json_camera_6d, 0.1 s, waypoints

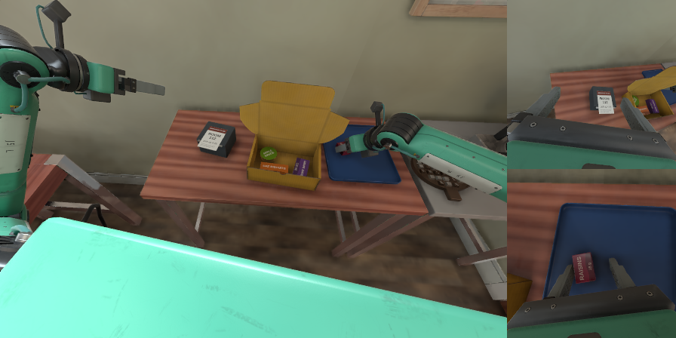R 331 -74 686, -11 7 99, 98 -17 12, 64. L -268 -198 471, 44 -19 88, 88 31 -37, 110. Base. Camera 533, 0 -58 -81
{"right": {"position": [0.331, -0.074, 0.686], "rotation": [-0.175, -0.983, 0.053, 0.979, -0.168, 0.120], "gripper": 0.064}, "left": {"position": [-0.268, -0.198, 0.471], "rotation": [0.202, -0.933, -0.297, 0.877, 0.307, -0.370], "gripper": 0.110}, "base": [0.000, 0.000, 0.000]}

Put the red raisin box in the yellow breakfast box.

{"right": {"position": [0.331, -0.074, 0.685], "rotation": [-0.174, -0.983, 0.053, 0.979, -0.167, 0.115], "gripper": 0.059}, "left": {"position": [-0.268, -0.198, 0.471], "rotation": [0.209, -0.930, -0.303, 0.869, 0.319, -0.378], "gripper": 0.110}, "base": [0.000, 0.000, 0.000]}
